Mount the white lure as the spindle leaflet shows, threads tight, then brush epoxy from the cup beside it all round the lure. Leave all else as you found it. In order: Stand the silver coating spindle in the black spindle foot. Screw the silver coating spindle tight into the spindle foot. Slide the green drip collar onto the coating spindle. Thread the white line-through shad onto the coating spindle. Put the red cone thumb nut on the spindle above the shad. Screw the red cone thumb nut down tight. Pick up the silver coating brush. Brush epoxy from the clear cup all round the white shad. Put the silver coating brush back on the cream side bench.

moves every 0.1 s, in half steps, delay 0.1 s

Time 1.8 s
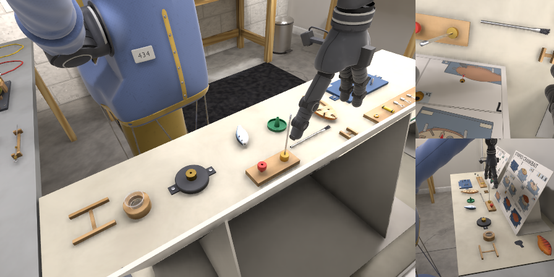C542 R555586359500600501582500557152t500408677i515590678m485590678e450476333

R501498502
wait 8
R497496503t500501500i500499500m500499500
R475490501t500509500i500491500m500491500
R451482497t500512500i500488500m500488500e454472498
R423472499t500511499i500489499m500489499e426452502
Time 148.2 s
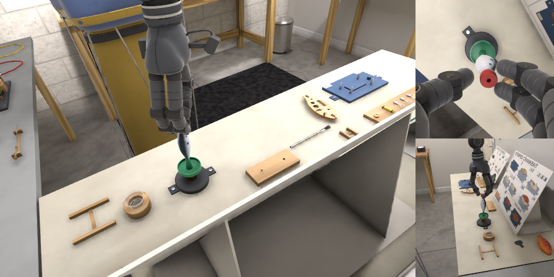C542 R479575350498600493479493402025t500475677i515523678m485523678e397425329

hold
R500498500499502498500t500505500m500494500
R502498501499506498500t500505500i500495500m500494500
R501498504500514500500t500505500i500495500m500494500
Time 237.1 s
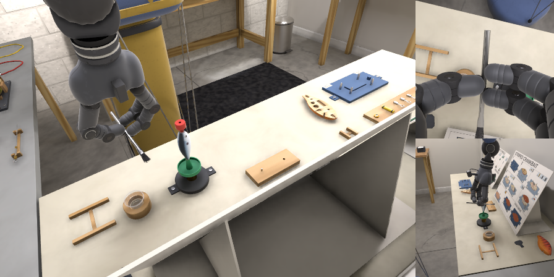C542 R452577346483595527583499556000t500488659i515509660m485508660e368444322

R504534499553580520500e463606486
R501534502557580511500e426620494
R501532502554574501500e397624504
R499532502550570494500e383606512
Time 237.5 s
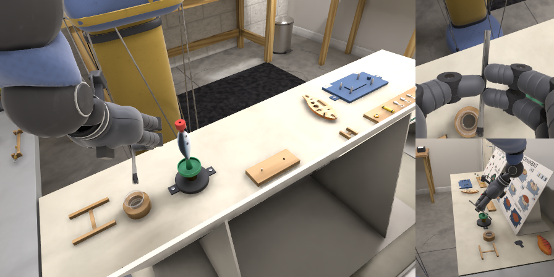C542 R453583346495577563600500507000t500488659i515509660m485508660e361465319

R499524504540556493500e394586522
R501514504528542490500e407570524
R504510505516524491500e441552519
Re474522510
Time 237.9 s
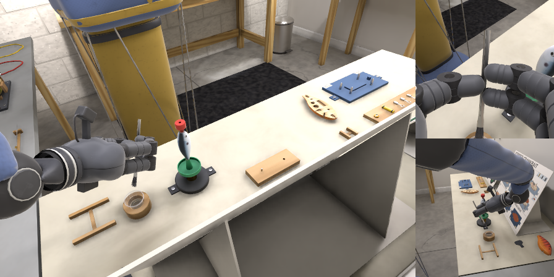C542 R454589347529554579594501465000t500488659i515509660m485508660e340483322

hold
hold
hold
R495518497498502501500
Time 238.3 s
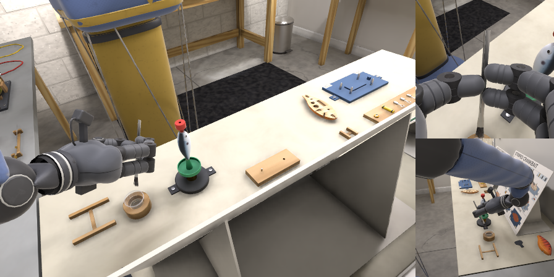C542 R455589347531552579593500463000t500488659i515509660m485508660e336486323

R493538490
R492542488
R494536487
R494534485
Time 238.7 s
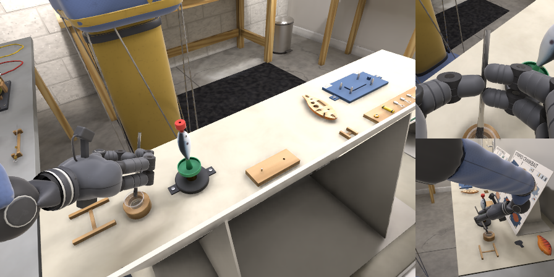C542 R453596344532553579593500462000t500488659i515509660m485508660e338489323

R494530487
R496518495498500501500
R498504501
R501498502
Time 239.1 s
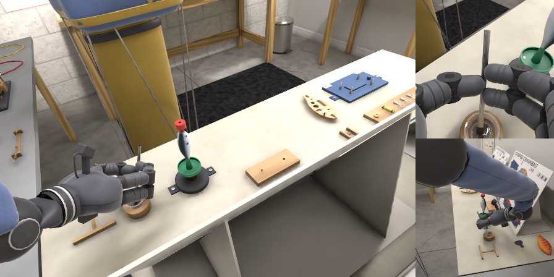C542 R452602342532553579593500463000t500488659i515509660m485508660e340491323

R505494503
R507482509
R507468517
R506460521e491484498
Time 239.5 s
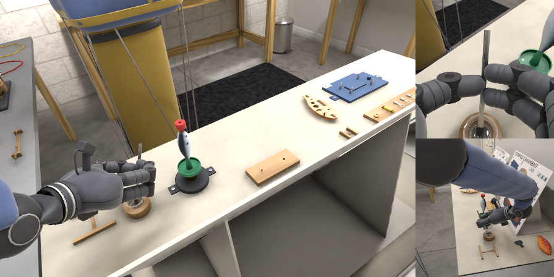C542 R453600342532553579593500462000t500488659i515509660m485508660e340491323

R508456521498496501500e501476498
R510448512488484503500e534448486
R511442503477466507500e579420478
R513446496463446508500e617416473
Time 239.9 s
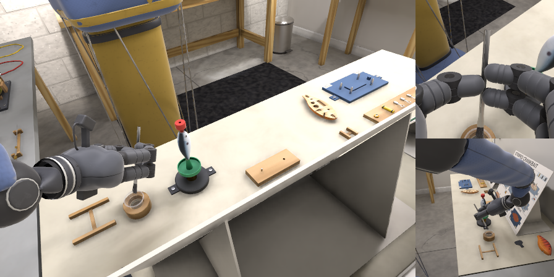C542 R454590345525558577595499470000t500488659i515509660m485508660e340484322

R513458494452430507500e637412478
R511462495444422501500e628402489
R509462493443418495500e601402498
R505460495442416485500e569402508
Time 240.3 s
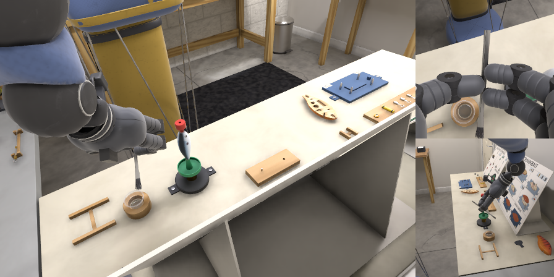C542 R455584343495579560599498511000t500488659i515509660m485508660e362466319

R503464495444416478500e530408512
R501464496455416473500e502426514
R502466493468412474500e485442513
R504468491482410480500e487452512
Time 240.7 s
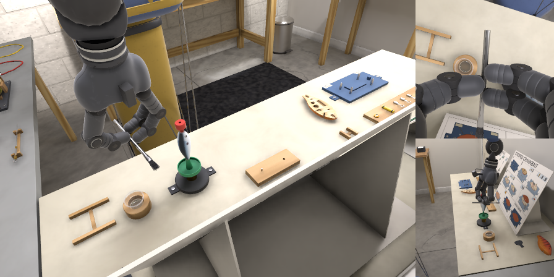C542 R455576340486598514568499573000t500488659i515509660m485508660e370447321

R505468488490406488500
R504470486495402491500
R504472486498402492500e482472509
R503482482500406494500e479476508
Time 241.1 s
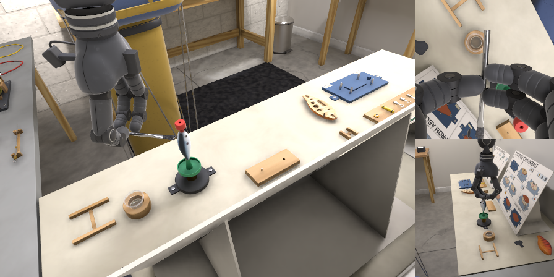C542 R456570336492600500505500600000t500488659i515509660m485508660e367438323

R505492480500408494500e481486505
R503504481502412493500e478500502
R503512482505414495500e479506500
R503516489503428497500e485510498
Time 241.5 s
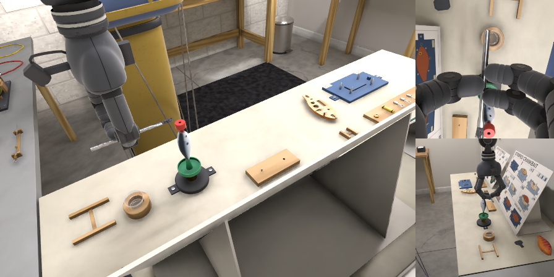C542 R457570332498600498441500581000t500488659i515509660m485508660e364434325

R501514496503446497500e489510499
R500506500501468498500
R501500502
hold
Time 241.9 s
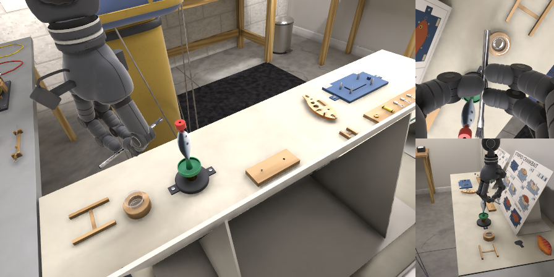C542 R457573330500600500418500557000t500488659i515509660m485508660e362434325

hold
R499512504500512500500
R499528504500526500500
R500538508500534500500
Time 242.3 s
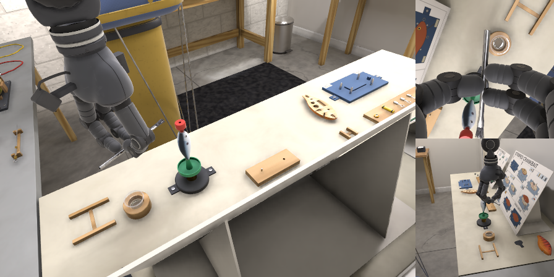C542 R457575330500600500421500562000t500488659i515509660m485508660e362435324

R506538515500534500500t500505499i500491493m500490493
R512532521500524500500
R518520520
R513520515e513514494
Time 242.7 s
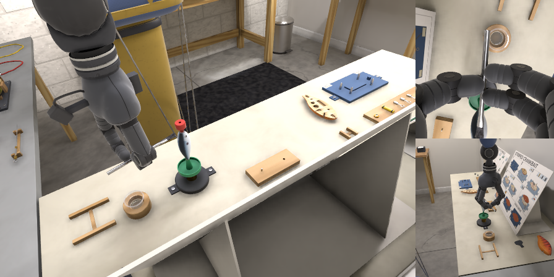C542 R458583333500600500435500576000t500488659i515509660m485508660e365442322

R504524507e509516495
R498526501e503520495
R495526497e496522495
R495524497e495522495
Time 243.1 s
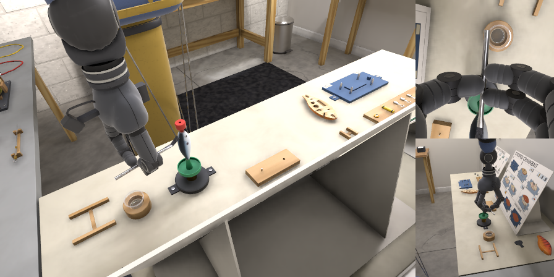C542 R459587334499600500435500576000t500488659i515509660m485508660e368445321

R496524499e499518496
R499526502e503526495
R504528505e493542491
R507532509e491560490
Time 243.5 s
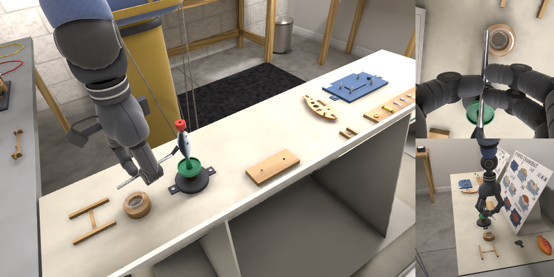C542 R459594333500600500435500576000t500488659i515509660m485508660e368449320

R507532510e500552492
R509528510
R509524510
R509522510
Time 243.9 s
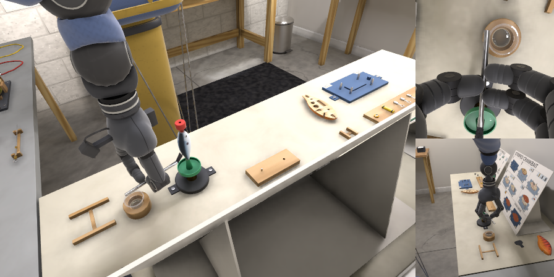C542 R460600334500600500435500576000t500488659i515509660m485508660e369458319

R510518506500496500500
R515506481499472498500
R524494460499444498500
R539484460500430500500e540474503
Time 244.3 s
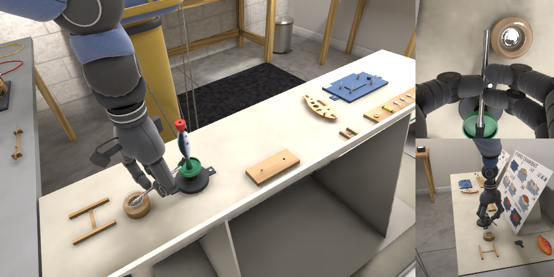C542 R463604332500600500425500566000t500488659i515509660m485508660e371461318

R551480473498430501500
R539472491498456501500
R513466501500484500500
R498466501
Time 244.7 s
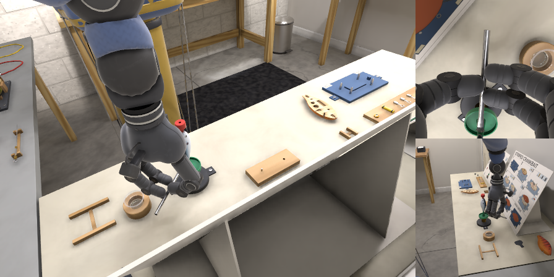C542 R471600327500600500405500532000t500488659i515509660m485508660e380455319

R495472497
R498474494
R500474494
R501472496
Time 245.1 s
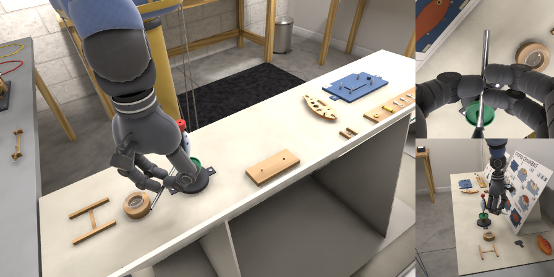C542 R470595325500600500405500532000t500488659i515509660m485508660e378452320

R499472498
R501470502
R501468504e499480504
R502464508
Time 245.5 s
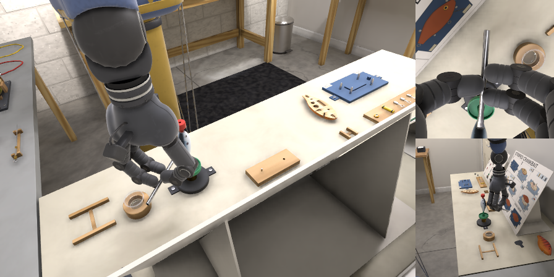C542 R470590325500600500405500532000t500488659i515509660m485508660e376449320

R503464512
R504470513
R505476509
R500486500
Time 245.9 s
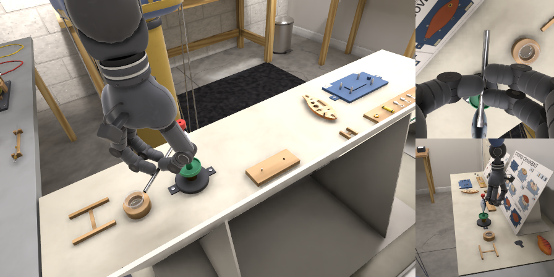C542 R470583326500600500405500532000t500488659i515509660m485508660e375444321

R495494489501502502500
R490490478498510501500
R487480477498524501500e489480505
R486474496496550501500e491480505
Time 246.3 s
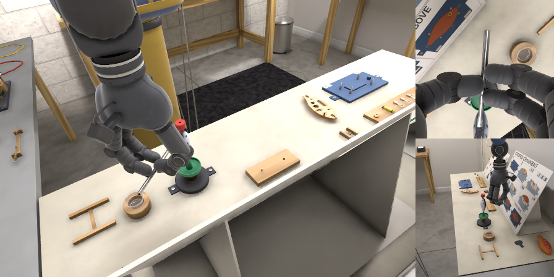C542 R469581323500600500407500537000t500488659i515509660m485508660e374443322

R488474518495574504500e494494502
R490478530495586505500e499506498
R488480530495588505500e501508498
R490480530495590505500e503508497
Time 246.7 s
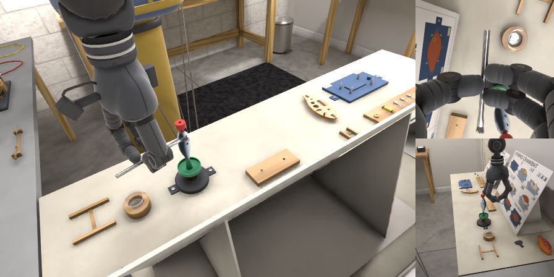C542 R466576326497600498439500580000t500488659i515509660m485508660e373440322

R486484533498594507500e503512497
R487486535500594508500e505516496
R487490535500594508500e501516496
R487496535502594508500e492524494
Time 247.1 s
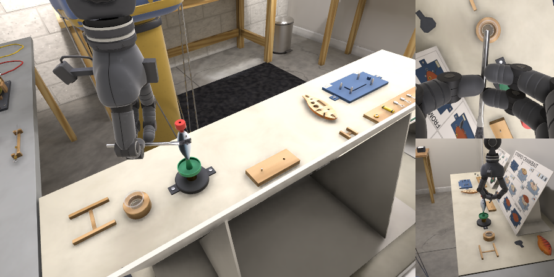C542 R463573332491600500503500600000t500488659i515509660m485508660e373441322

R485504535504596507500e481530493
R486512531510594514500e501520496
R487516527522590525500e531498500
R490522524534586532500e532518495
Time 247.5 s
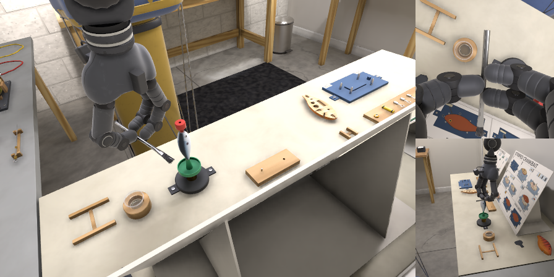C542 R459575339487598514567499574000t500488659i515509660m485508660e371445321

R493526521546580529500e503564487
R488534516552580523500e464602483
R483536513556580515500e423618486
R481536514558578507500e393628497
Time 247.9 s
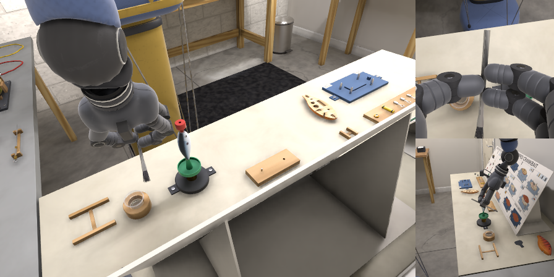C542 R457581344488584553598500522000t500488659i515509660m485508660e372456319

R485534513553572497500e374620509
R487530512546564493500e372596519
R491522511535550490500e386582524
R494514508522532490500e417562523
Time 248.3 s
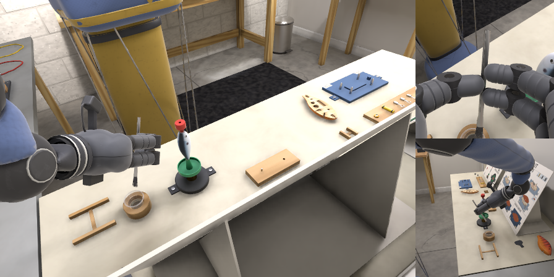C542 R455587347521559578596501473000t500488659i515509660m485508660e348479320

R499506504510516493500
hold
hold
hold
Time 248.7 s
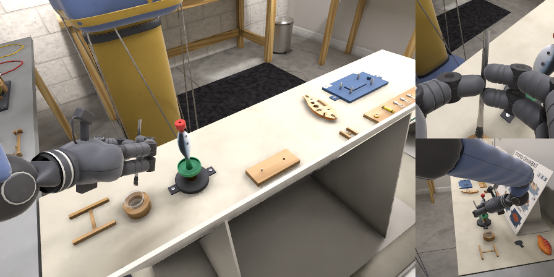C542 R455588347531553579593500464000t500488659i515509660m485508660e337486323

hold
hold
R498514499
R496528493498502501500
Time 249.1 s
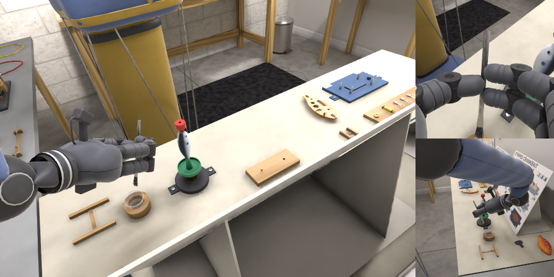C542 R455589347531553579593500463000t500488659i515509660m485508660e336487324

R495534489
R495530489
R495528489
R495528489
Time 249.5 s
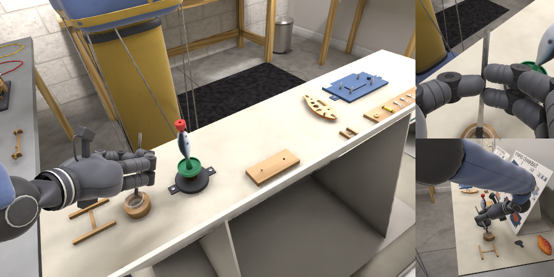C542 R453596344532553579593500463000t500488659i515509660m485508660e338489323

R495524491
R496522493
R497512497
R498502501
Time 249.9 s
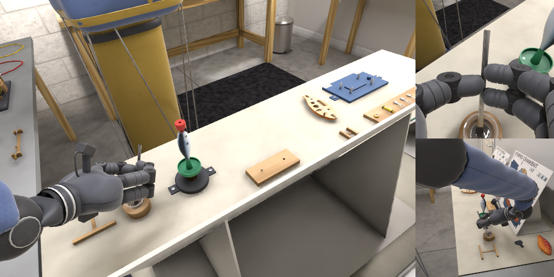C542 R452602342532553579593500463000t500488659i515509660m485508660e340492323

R501498502
R505494503
R507482510
R507468517e496484499
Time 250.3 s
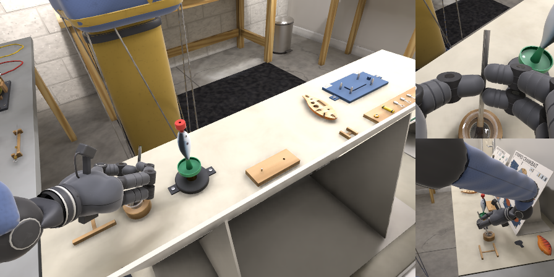C542 R452602341532553578593500463000t500488659i515509660m485508660e340492323

R506458521
R508454521498496501500
R509452510490484503500
R511448495477468507500
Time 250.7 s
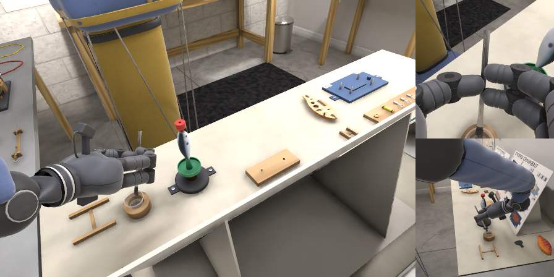C542 R454593345530555578594500465000t500488659i515509660m485508660e338488323

R514458482463448508500e622422474
R514470475450430508500e649410477
R513476473444420501500e644410488
R513474473443418495500
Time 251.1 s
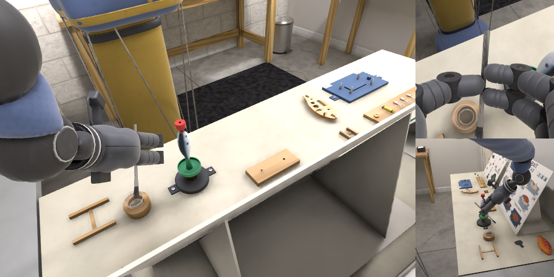C542 R455587340499577564600498504000t500488659i515509660m485508660e358472319

R510474476444418487500
R509472474447418480500
R511474474455416473500
R516476475465412472500e497442511
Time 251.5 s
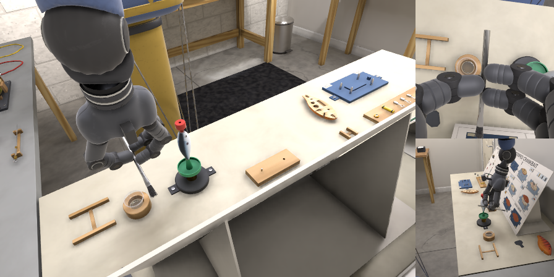C542 R457582333484596524580499560000t500488659i515509660m485508660e373454319

R518476476479408479500e505448511
R523474477490404488500e517458510
R527476478496402495500e526464509
R526478482499402496500e524464510
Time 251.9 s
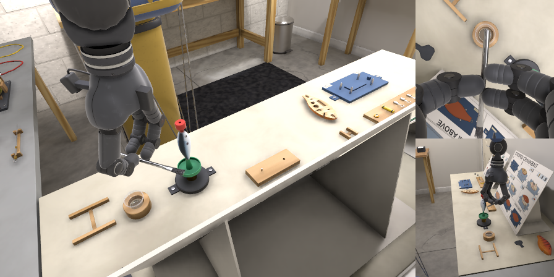C542 R461578327489599503523500597000t500488659i515509660m485508660e374442322

R529476486499402496500e519466509
R527478486499404496500e513470509
R532480489501402496500e513474509
R535484492503402495500e515478508
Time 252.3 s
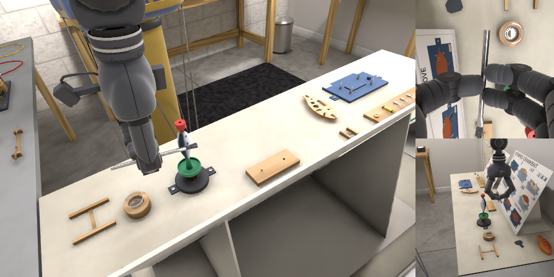C542 R467574323493600496453500588000t500488659i515509660m485508660e379434324

R538486494503404497500e517478508
R538488495503404497500e519482507
R539492499503402497500e525484508
R540494503504402499500e526488505
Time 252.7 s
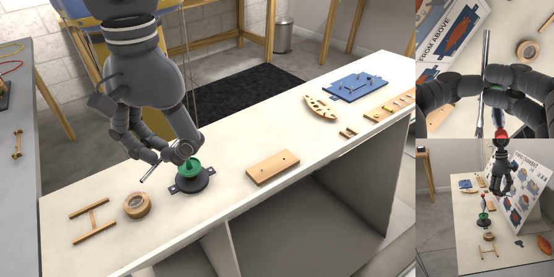C542 R474572321497600496410499543000t500488659i515509660m485508660e384429326

R537498506504408501500e519516495
R535502507504412501500e519524493
R528504504504430501500e509532489
R520500505502452499500e506530490
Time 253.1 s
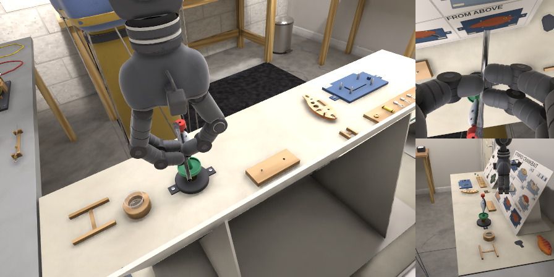C542 R483572322500600499405499469000t500488659i515509660m485508660e389429326

R509500504502474499500e500522494
hold
R501496504
hold
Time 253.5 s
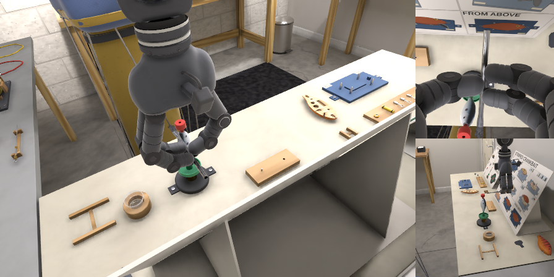C542 R485573322500600500411500454000t500488659i515509660m485508660e390432326

R501500502
R500512500500512500500
R499524498500524500500
R494536502500532500500
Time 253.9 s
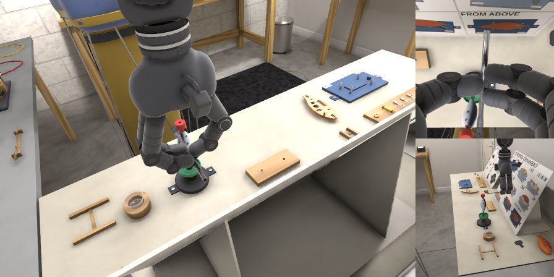C542 R485574321500600500409500459000t500488659i515509660m485508660e390433325

R490540509498536501500
R491532519498524501500
R493522527500510500500
R498518521
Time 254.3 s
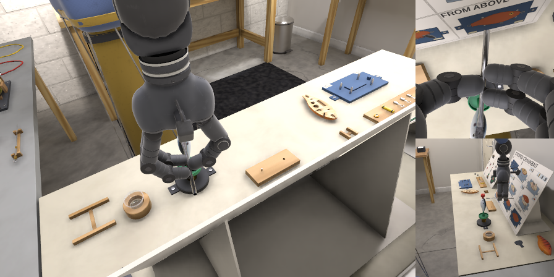C542 R483582323500600500402500478000t500488659i515509660m485508660e389440323

R501526510
R502528501
R503526495t500506498i500492494m500490492
R502524493
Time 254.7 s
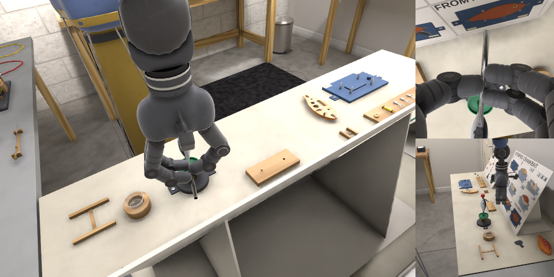C542 R483588324500600500402500478000t500488659i515509660m485508660e390444322

R501524496
R500526500e510516497
R499528504e510516497
R499530511e507524496
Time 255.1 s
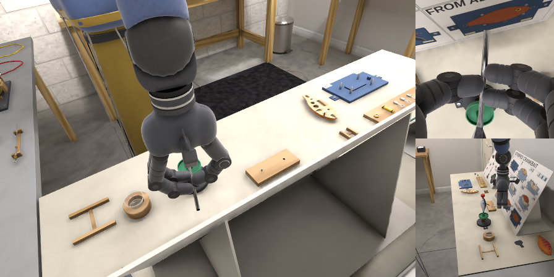C542 R483594323500600500402500478000t500488659i515509660m485508660e392448321

R500532515
R498530515
R497524513
R497520513
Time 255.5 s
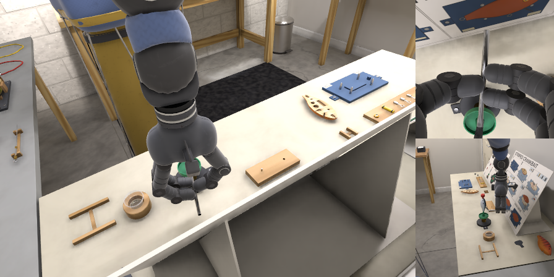C542 R483600325500600500402500478000t500488659i515509660m485508660e393452321

R501518512498496501500
R523508508498474501500
R549496505500448500500e545508506
R557486517500432500500e541510505
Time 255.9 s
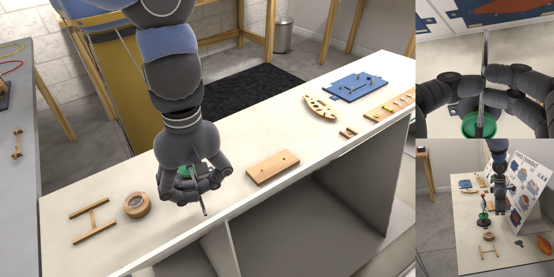C542 R484605327500600500404500471000t500488659i515509660m485508660e397455321

R550482531500428500500e540498508
R528472527500452500500
R510466514
R501468504
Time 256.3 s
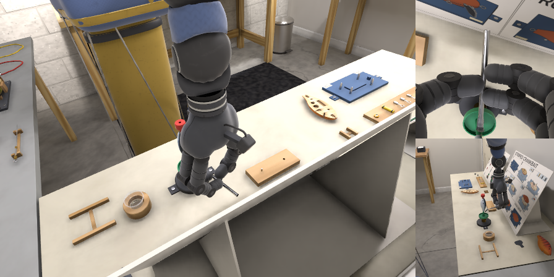C542 R494601331500600500427500432000t500488659i515509660m485508660e405453323

R502472499
R507474496
R509474495
R508474498
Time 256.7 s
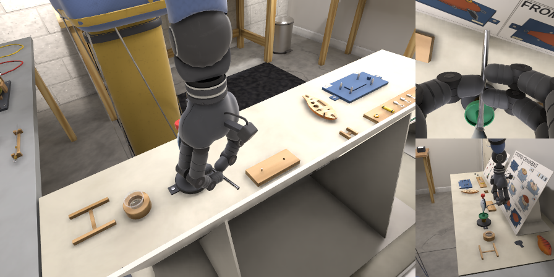C542 R495595330500600500427500431000t500488659i515509660m485508660e404449323

R504472501
R501468502
R499466504
R498466507
